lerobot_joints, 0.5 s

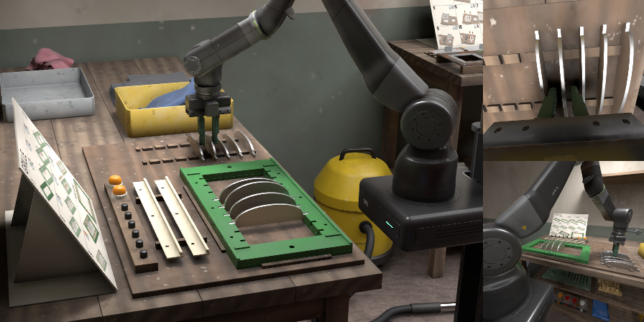R joints 36 49 73 0 57 53, 485 -388 908, 0 0 -100, -100 -2 0, 23. Torso joints 469. Base. Camera 968 1551 1625, -26 -89 -36, -96 28 0
{"j1.pos": 35.8, "j2.pos": 49.2, "j3.pos": 73.4, "j4.pos": -0.1, "j5.pos": 57.2, "j6.pos": 53.2, "grip.pos": 21, "t1.pos": 469.1, "forward.pos": 0.0, "left.pos": 0.0, "turn_left.pos": 0.0}

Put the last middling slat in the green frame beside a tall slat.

{"j1.pos": 35.9, "j2.pos": 49.6, "j3.pos": 73.6, "j4.pos": -0.1, "j5.pos": 56.7, "j6.pos": 53.2, "grip.pos": 0, "t1.pos": 469.2, "forward.pos": 0.2, "left.pos": -0.1, "turn_left.pos": 0.0}
